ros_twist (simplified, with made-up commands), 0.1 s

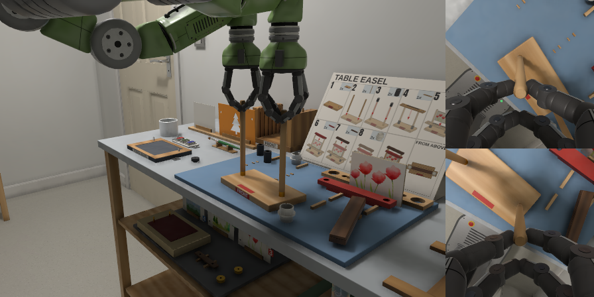R 504 -66 222, 0 0 -100, 55 -84 0, 7, tips 17 -11 146, 18 13 146, -18 4 146, -18 -5 146. L 527 89 221, 0 0 -100, 73 -69 0, 7, tips 19 12 145, 18 -11 145, -18 -5 145, -18 5 145. Base. Camera -61 -593 381, 58 76 -29, 79 -62 -2

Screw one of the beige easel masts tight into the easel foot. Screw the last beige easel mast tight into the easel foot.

right_twist: {linear: {x: 0.000, y: 0.000, z: 0.000}, angular: {x: 0.00, y: 0.00, z: 0.00}}
right_gripper: {position: 0.000}
right_thumb: {thumb_x: 0.000, thumb_y: 0.000, thumb_z: 0.000}
right_index: {index_x: 0.000, index_y: 0.000, index_z: 0.000}
right_middle: {middle_x: 0.000, middle_y: 0.000, middle_z: 0.000}
right_ring: {ring_x: 0.000, ring_y: 0.000, ring_z: 0.000}
left_twist: {linear: {x: 0.000, y: 0.000, z: 0.000}, angular: {x: 0.00, y: 0.00, z: 0.00}}
left_gripper: {position: 0.000}
left_thumb: {thumb_x: 0.000, thumb_y: 0.000, thumb_z: 0.000}
left_index: {index_x: 0.000, index_y: 0.000, index_z: 0.000}
left_middle: {middle_x: 0.000, middle_y: 0.000, middle_z: 0.000}
left_ring: {ring_x: 0.000, ring_y: 0.000, ring_z: 0.000}
cmd_vel: {linear: {x: 0.000, y: 0.000}, angular: {z: 0.00}}
